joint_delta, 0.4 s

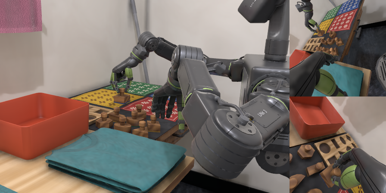R joints 83 43 -63 99 64 -85 40, 558 -183 883, -1 1 -100, 98 17 -1, 16, tips 15 30 125, 24 60 126, 6 62 125, -10 43 56, -22 42 51. L joints 91 70 -63 141 -77 71 -166, 298 151 892, 0 0 -100, -50 87 0, 96, tips 15 12 123, 21 -106 124, 4 -106 125, -13 -107 122, -28 -104 102. Torso joints 228. Base. Camera 193 991 1201, 21 -94 -27, -97 -23 2

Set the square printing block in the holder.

R519428478328483554429485t504522492i498486495m500491496r500499501l501500500 L501500501499502501500500
